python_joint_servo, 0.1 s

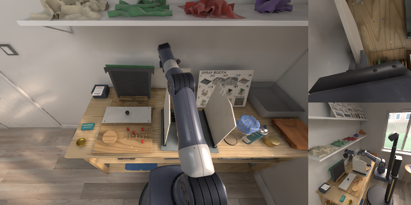R joints -8 70 17 -14 75 -76, 802 54 254, 34 -18 -92, -93 4 -36, 8. Torso joints 583. Base. Head 0 49. Camera 22 155 785, 66 0 -75, 0 -100 0
arm.servo_j([-0.140, 1.221, 0.288, -0.239, 1.308, -1.331])
arm.gripper.move(0.008)
torso.move(0.583)
base.move(0.000, 0.000, 0.000)
head.move(0.002, 0.850)

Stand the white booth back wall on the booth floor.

arm.servo_j([-0.107, 1.113, 0.396, -0.235, 1.247, -1.360])
arm.gripper.move(0.000)
